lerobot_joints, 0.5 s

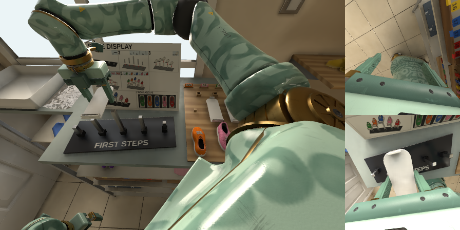R joints 117 31 -101 90 -110 107 71, 537 -150 1008, -1 -1 -100, -74 -67 1, 57. L joints 7 -3 -11 106 43 -129 57, 377 166 660, 0 0 -100, 0 -100 0, 110. Torso joints 267. Base. Head -50 49. Camera 146 -59 1299, 42 -50 -76, -76 -65 0
{"right_j1.pos": 116.8, "right_j2.pos": 30.6, "right_j3.pos": -100.5, "right_j4.pos": 89.8, "right_j5.pos": -110.4, "right_j6.pos": 107.5, "right_j7.pos": 70.9, "right_grip.pos": 52, "left_j1.pos": 6.8, "left_j2.pos": -3.1, "left_j3.pos": -11.3, "left_j4.pos": 106.0, "left_j5.pos": 42.5, "left_j6.pos": -129.1, "left_j7.pos": 56.6, "left_grip.pos": 100, "t1.pos": 267.1, "forward.pos": 0.0, "left.pos": 0.0, "turn_left.pos": 0.0, "pan.pos": -49.6, "tilt.pos": 49.1}

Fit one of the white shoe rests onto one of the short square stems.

{"right_j1.pos": 108.2, "right_j2.pos": 7.4, "right_j3.pos": -102.0, "right_j4.pos": 55.9, "right_j5.pos": -110.4, "right_j6.pos": 103.2, "right_j7.pos": 61.7, "right_grip.pos": 43, "left_j1.pos": 6.8, "left_j2.pos": -3.1, "left_j3.pos": -11.2, "left_j4.pos": 106.0, "left_j5.pos": 42.6, "left_j6.pos": -129.1, "left_j7.pos": 56.6, "left_grip.pos": 100, "t1.pos": 267.1, "forward.pos": 0.0, "left.pos": 0.0, "turn_left.pos": 0.0, "pan.pos": -49.6, "tilt.pos": 49.1}
